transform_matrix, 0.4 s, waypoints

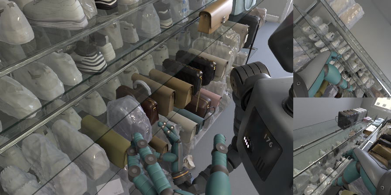R 328 -200 233, 82 -45 36, -57 -71 42, 90, tips 15 -5 124, 21 99 126, 4 101 125, -12 101 122, -28 101 104. L 329 104 602, -3 -100 6, -99 3 -10, 96, tips 15 12 123, 21 -106 124, 4 -106 125, -13 -107 122, -28 -104 102. Camera 386 299 866, -6 -74 -66, -99 10 -3
right matrix: -0.070 -0.572 0.817 0.328 0.551 -0.705 -0.446 -0.200 0.831 0.419 0.365 0.233; gripper: 0.090; thumb: 0.015 -0.005 0.124; index: 0.021 0.099 0.126; middle: 0.004 0.101 0.125; ring: -0.012 0.101 0.122; little: -0.028 0.101 0.104
left matrix: -0.096 -0.995 -0.032 0.329 0.067 0.026 -0.997 0.104 0.993 -0.098 0.065 0.602; gripper: 0.096; thumb: 0.015 0.012 0.123; index: 0.021 -0.106 0.124; middle: 0.004 -0.106 0.125; ring: -0.013 -0.107 0.122; little: -0.028 -0.104 0.102

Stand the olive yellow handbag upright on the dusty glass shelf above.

right matrix: 0.070 -0.572 0.818 0.347 0.246 -0.784 -0.570 -0.201 0.967 0.241 0.085 0.175; gripper: 0.087; thumb: 0.015 -0.005 0.125; index: 0.021 0.099 0.125; middle: 0.004 0.100 0.125; ring: -0.012 0.100 0.122; little: -0.028 0.100 0.105
left matrix: -0.097 -0.995 -0.033 0.329 0.067 0.026 -0.997 0.104 0.993 -0.099 0.064 0.602
